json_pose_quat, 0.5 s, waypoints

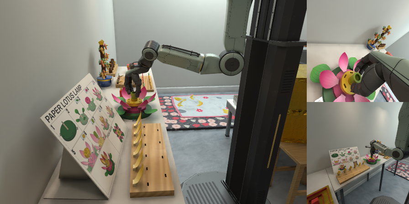R 456 -224 112, 1 -1 -100, 44 -90 1, 40, tips 19 27 148, 31 85 150, 8 85 150, -14 48 80. Base. Camera 572 877 517, -18 -91 -38, -98 20 0
{"arm": {"position": [0.456, -0.224, 0.112], "rotation": [0.005, 0.974, 0.225, 0.003], "gripper": 0.040, "thumb": [0.019, 0.027, 0.148], "index": [0.031, 0.085, 0.150], "middle": [0.008, 0.085, 0.150], "ring": [-0.014, 0.048, 0.080]}, "base": [0.000, 0.000, 0.000]}

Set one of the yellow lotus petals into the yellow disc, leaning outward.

{"arm": {"position": [0.455, -0.223, 0.148], "gripper": 0.039, "thumb": [0.019, 0.026, 0.148], "index": [0.031, 0.086, 0.150], "middle": [0.009, 0.085, 0.150], "ring": [-0.014, 0.048, 0.079]}}
